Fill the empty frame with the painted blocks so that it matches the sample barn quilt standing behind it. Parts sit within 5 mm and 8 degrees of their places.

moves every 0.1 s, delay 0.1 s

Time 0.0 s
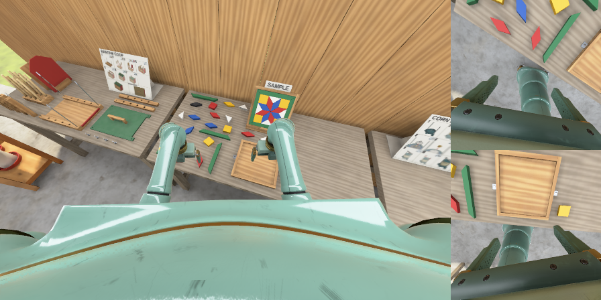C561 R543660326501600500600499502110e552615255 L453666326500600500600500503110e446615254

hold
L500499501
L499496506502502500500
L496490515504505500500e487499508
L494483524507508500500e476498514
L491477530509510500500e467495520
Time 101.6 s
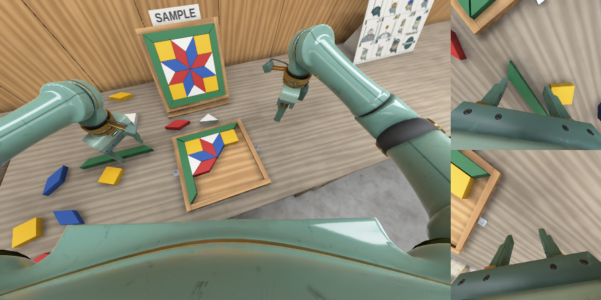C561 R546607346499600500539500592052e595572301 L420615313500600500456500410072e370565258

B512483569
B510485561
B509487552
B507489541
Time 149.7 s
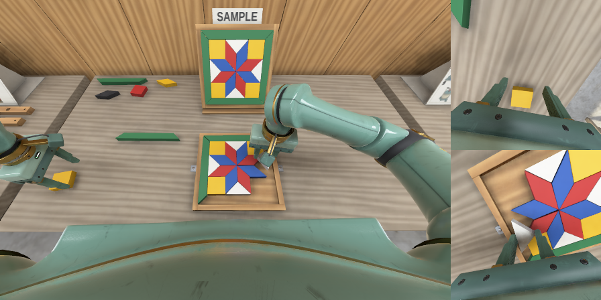C561 R527613305501600500401501512037e596577294 L376614291500600500516500401072e361527227

R497502492499492500500 L477504494500495501500
R498501495500496500500 L487502497
hold
hold
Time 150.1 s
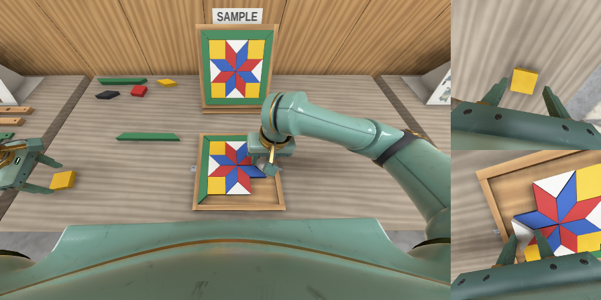C561 R526614302501600499400501502037e595578294 L367615289500600500522500402072e361526226

hold
hold
hold
R503500500 L500506501
R505501500 L499511503
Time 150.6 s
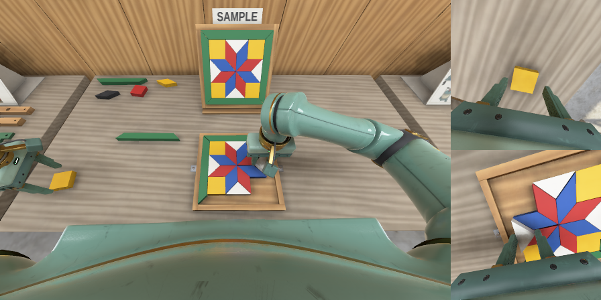C561 R526614302501600499400501503037e596578294 L367616289500600500522500402072e361526226

R504505500 L499513502
R501509500 L499511500
R499510499 L500507499
R498508499
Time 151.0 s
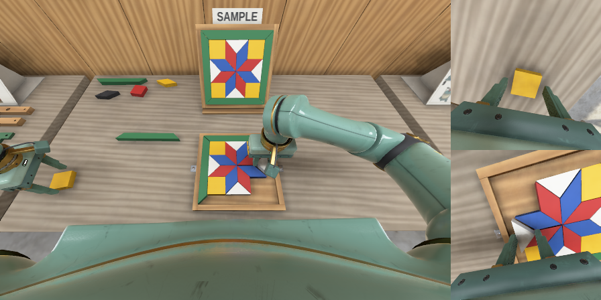C561 R527617302501600499400501503037e596581291 L367621290500600499522500402072e361529228

R498506500
R498503500
L500500500
hold
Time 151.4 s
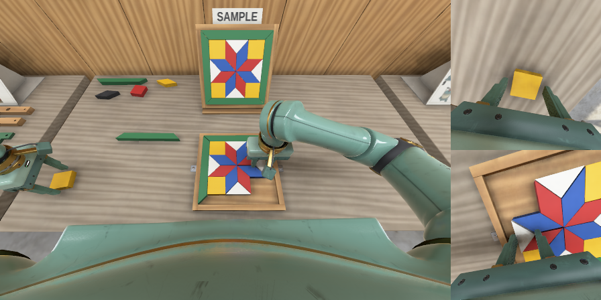C561 R526619302501600499400501503037e595582291 L367621290500600500522500402072e361529228

R500500500
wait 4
L500499499
hold
hold
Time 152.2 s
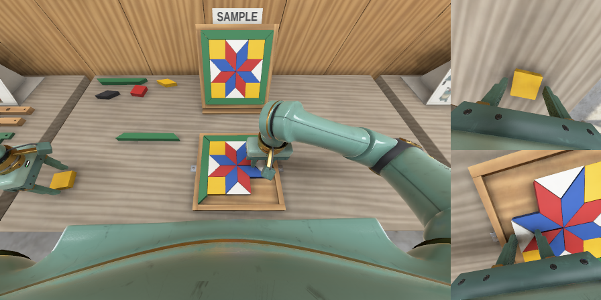C561 R526619302501600499400501503037e595582291 L367621290500600500522500402072e361529228

hold
R500499500500500500510 L500500500500500500460
R500499500500500500509 L500500500500500500460
L500500499500500500460
R500500499 L500500499500500500490
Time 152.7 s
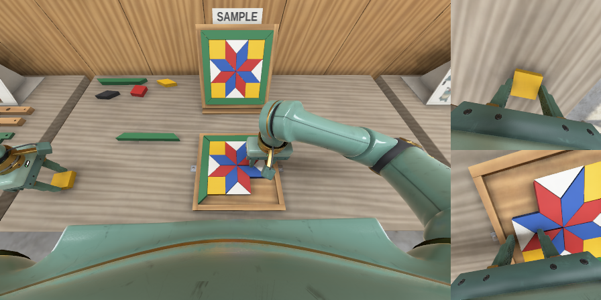C561 R526619302501600499400501503046e595582291 L367621290500600500522500402053e361529228

R501494499 L501493499500500500490
R501484499 L501482500500500500490e501497491
R507479500500500500514 L506476502e501497491
R518481501 L517480506500501500500e500500498
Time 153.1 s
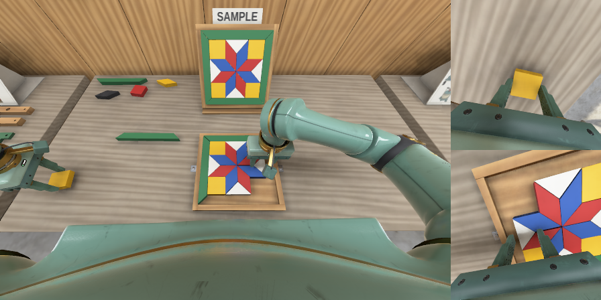C561 R527615302501600500400501503046e597578293 L367616290499600500522500403053e361528225

R532484502e528488488 L532486511e499504508
R543484503 L545490515500502500500
R550485503 L553493516500502500500
R553486503 L555495515500502499500
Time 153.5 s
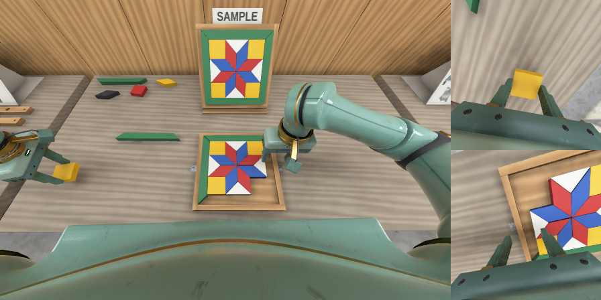C561 R541607303500600499400500503060e611571285 L381611294499600500520500402053e360532231

R554490502 L555496514500502499500
R554494503e534486456 L556496512500503500500
R554498504 L557496511
R554502504 L557497509500502500500
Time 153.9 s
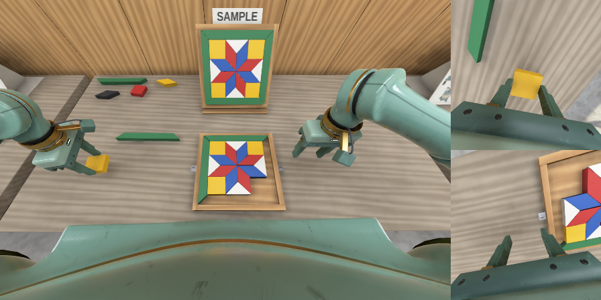C561 R563604304500600499400500503060e626565267 L405609300499600500517500401053e361548246

R550505503 L557498507500502500500
R543507503 L557498505500502500500e522528549
R533506502 L557498504500502500500
R522505501 L557498502500502499500
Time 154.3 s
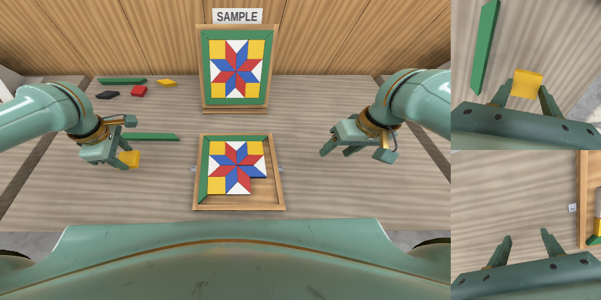C561 R583606306500600499400500503060e634556253 L429608303499600500514500401053e371560267

R513503501 L557499500500502499500
L557500498500502499500
L557500496500502500500
L557500495500502500500e548507541
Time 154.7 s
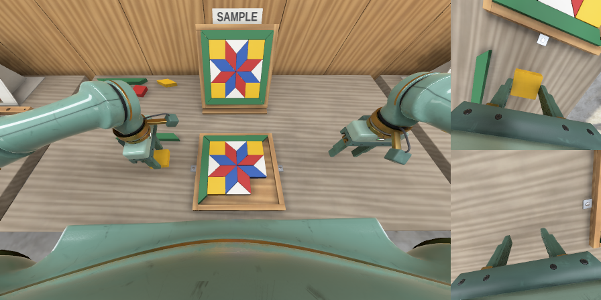C561 R588607306500600499400500503060e635553251 L453608303499600500511500401053e387565287

L557500493500502499500e550507536
L557501491500502499500e552505531
R500499499500499500500 L556502489500503499500e554503527
L556501487e555503522
